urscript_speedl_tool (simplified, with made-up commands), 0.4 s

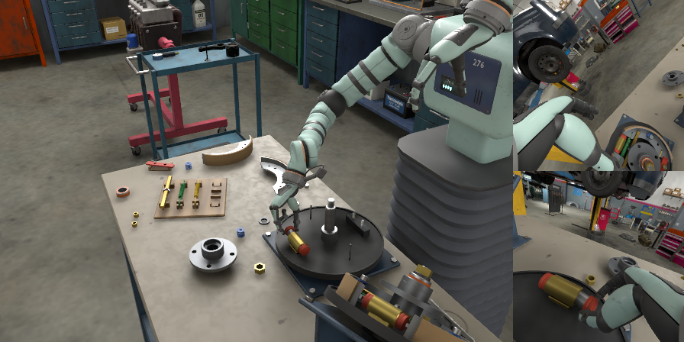R 59 747 956, 21 87 -45, -91 0 -42, 12, tips 19 21 105, 13 54 105, 5 38 53. L 278 286 692, 0 100 0, 91 0 41, 81, tips 13 10 103, 18 -89 104, 3 -90 105. Base. Camera 814, -2 51 86, 100 3 0

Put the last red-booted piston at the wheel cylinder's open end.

right: speedl(in_tool([0.000, 0.001, 0.001, 0.00, 0.00, 0.00]), a=5)
right: rq_move(200)
right: set_thumb([-0.004, -0.022, 0.002])
right: set_index([-0.002, 0.018, 0.001])
right: set_middle([0.000, 0.000, 0.002])
left: speedl(in_tool([-0.001, -0.001, 0.001, 0.00, 0.00, 0.00]), a=5)
left: rq_move(0)
left: set_thumb([0.000, 0.000, 0.000])
left: set_index([0.000, 0.000, 0.000])
left: set_middle([0.000, 0.000, 0.000])
set_base([0.000, 0.000, 0.000])
